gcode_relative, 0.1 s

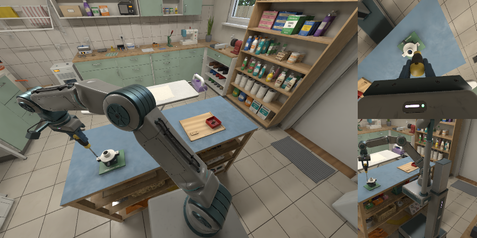R 456 457 259, 4 -2 -100, 47 88 0, 31. Base. Head -18 44. Camera 2 126 708, 68 -22 -70, -30 -95 0

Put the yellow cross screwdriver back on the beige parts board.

G91 G1 X8.6 Y-5.4 Z7.6 A-0.8 B0.0 C1.6 S21.6
